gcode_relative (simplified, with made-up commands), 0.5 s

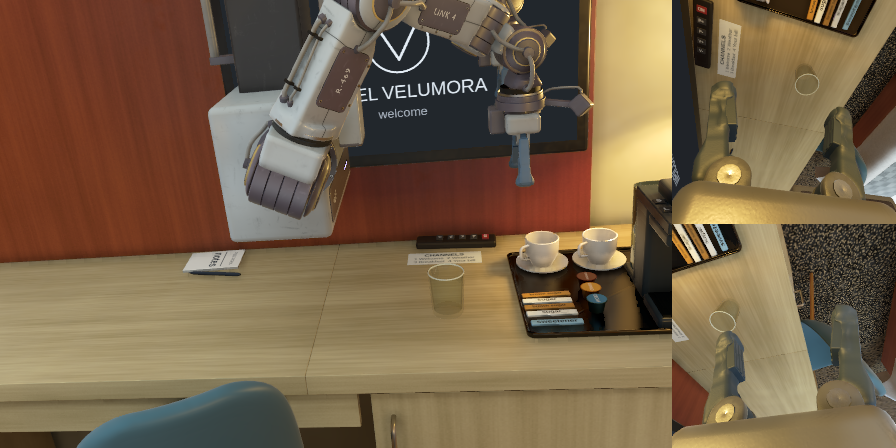R 362 -64 364, 0 0 -100, 0 -100 0, 72. L 371 252 404, 0 0 -100, 0 -100 0, 72. Base. Camera 237 -1073 708, -15 91 -38, 99 11 -11

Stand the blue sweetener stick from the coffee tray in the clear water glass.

M100 (base) 72.6 0.0 0.0
